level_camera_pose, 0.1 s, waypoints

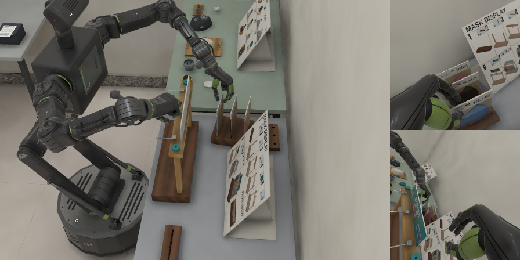R -116 1038 1109, 24 94 24, 67 -34 66, 20, tips 15 29 125, 24 64 126, 7 64 125, -10 40 66, -22 39 60. L 68 1324 1515, -8 95 -30, -97 0 26, 18, tips 15 -30 125, 23 -63 126, 6 -63 126, -10 -40 66, -21 -39 60. Base. Camera 1508, -3 71 71, 100 4 0
R471759527524594524567466566020t500500500i500500500m500500500r500500500l500500500 L517831629492595470403500526018t500500500i500500500m500500500r500500500l500500500 B500500500

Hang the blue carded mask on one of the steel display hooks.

Rl500501500 L517831629493595470404501526016t500498500i500502500m500501500
